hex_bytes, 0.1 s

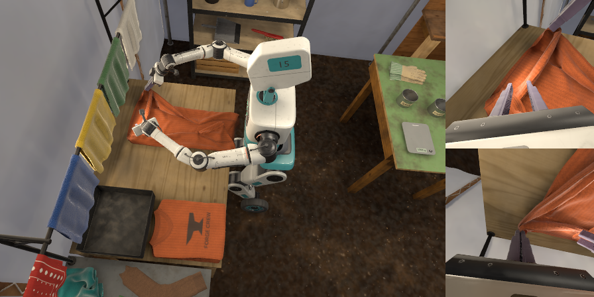R -362 1408 1103, -55 83 -3, 5 0 -100, 2. L -379 1453 882, -37 74 56, 83 0 55, 39. Base. Camera 2304, 5 89 45, 100 -6 0

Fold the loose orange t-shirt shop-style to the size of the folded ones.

800800800800800800FFE800800800800800800B27800800800
